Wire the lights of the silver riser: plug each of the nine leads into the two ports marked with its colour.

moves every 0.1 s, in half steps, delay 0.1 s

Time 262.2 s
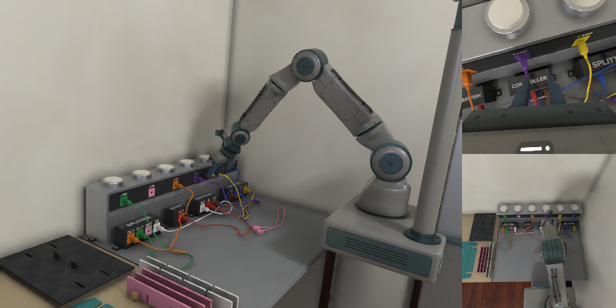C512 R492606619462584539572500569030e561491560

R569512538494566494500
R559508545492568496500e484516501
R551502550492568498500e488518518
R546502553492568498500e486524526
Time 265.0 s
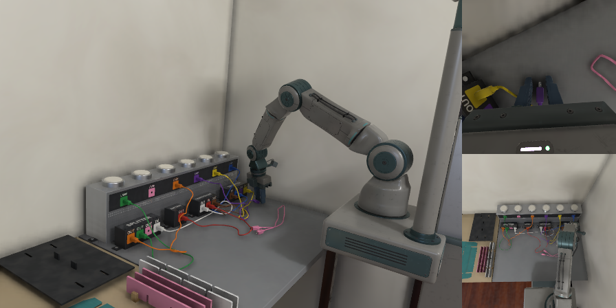C512 R543640653517598513562500421023e558517591

R483502485
R489504491
hold
hold
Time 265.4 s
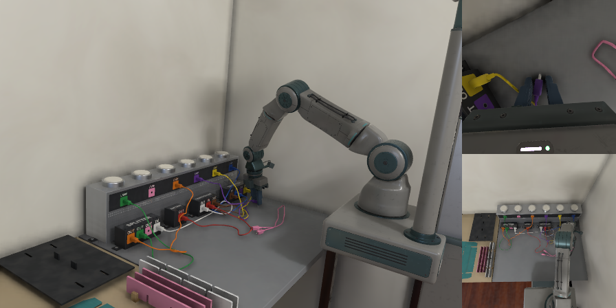C512 R540641650517598513562500421023e556518589

hold
hold
hold
R499500498500498500477
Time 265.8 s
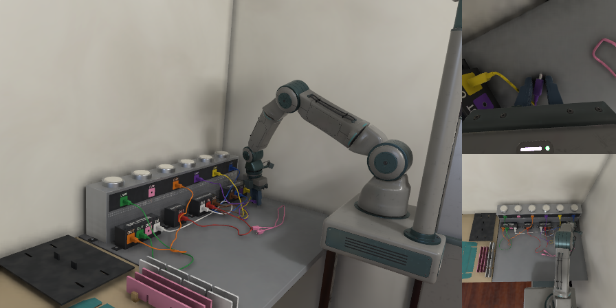C512 R539641649517598513562500421023e555518588

R499498498
R499488498
R500478500500498500500
R500468500502488499500
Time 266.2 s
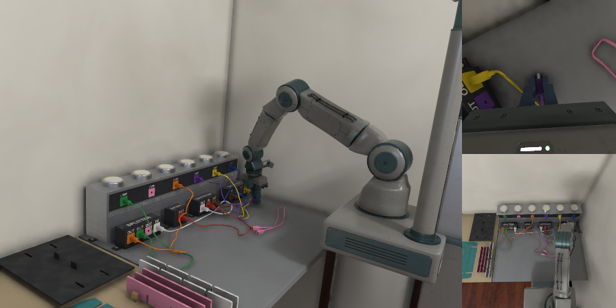C512 R539639649517598514563500422012e556518588

R498466501503474498500
R498474501505456497500
R498484504507444496500
R498494504508436494500
